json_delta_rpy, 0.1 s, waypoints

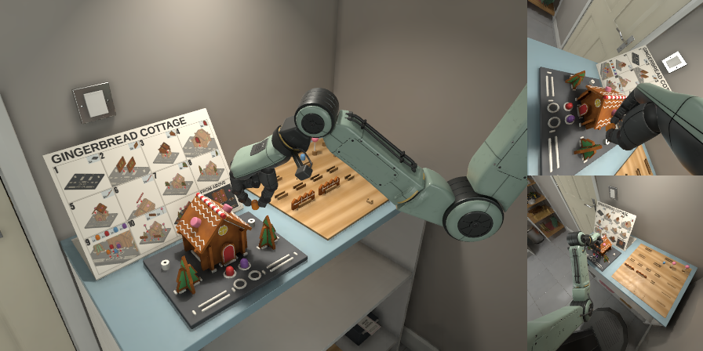R 413 444 160, 22 -11 -97, 56 83 3, 2, tips 20 42 149, 22 73 150, 9 54 76, -13 51 68. Camera -253 689 631, 80 -32 -50, -39 -92 -4

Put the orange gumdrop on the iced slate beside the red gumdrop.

{"arm": {"position": {"x": -36.3, "y": 31.7, "z": -4.0}, "rotation": {"roll": 0.5, "pitch": 0.7, "yaw": 0.3}, "grip": 0.00, "thumb": {"thumb_x": 1.0, "thumb_y": 10.0, "thumb_z": -2.8}, "index": {"index_x": 0.5, "index_y": -9.4, "index_z": -3.5}, "middle": {"middle_x": 0.0, "middle_y": 0.0, "middle_z": -0.1}, "ring": {"ring_x": 0.0, "ring_y": 0.0, "ring_z": -0.1}}}
